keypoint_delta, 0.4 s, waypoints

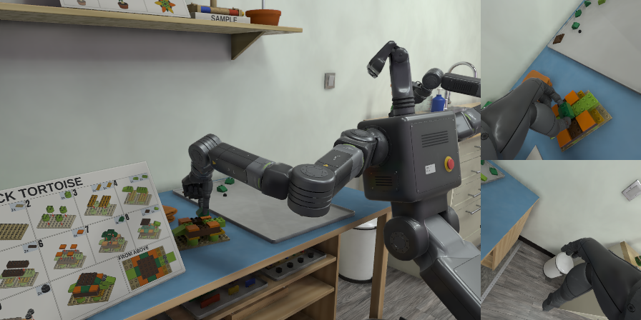R 678 250 1690, 0 100 0, -58 0 81, 96, tips 15 -12 123, 21 106 124, 4 106 125, -13 107 122, -28 104 102. L -110 412 1131, 0 100 1, 35 0 -94, 14, tips 16 -28 124, 16 -68 125, 6 -46 63, -10 -43 56, -22 -41 51. Base. Camera 1254, 0 23 97, 100 0 0

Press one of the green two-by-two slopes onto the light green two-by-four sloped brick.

R500500500499500500499500500 L461513488496500512502501486t504468487i505533486m500500500r500501500l501500500 B500500500
